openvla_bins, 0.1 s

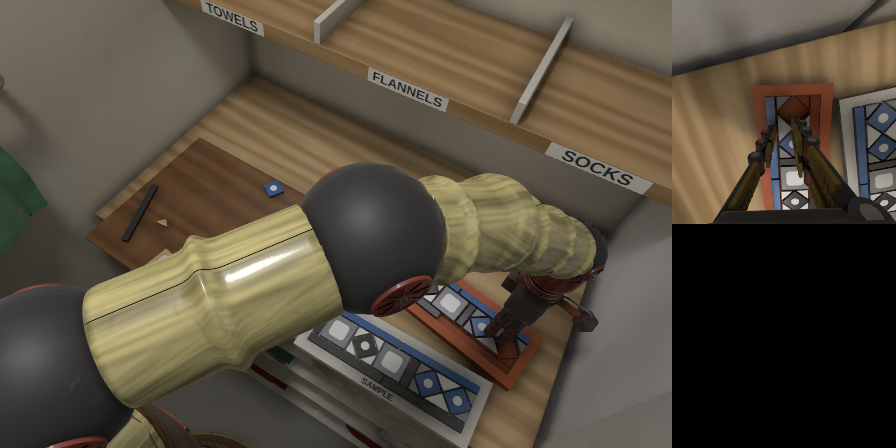R 310 190 852, -4 56 83, -67 60 -44, 24. Base. Camera 845, 3 -56 -83

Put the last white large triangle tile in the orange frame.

128 128 128 128 128 128 46 128 128 128
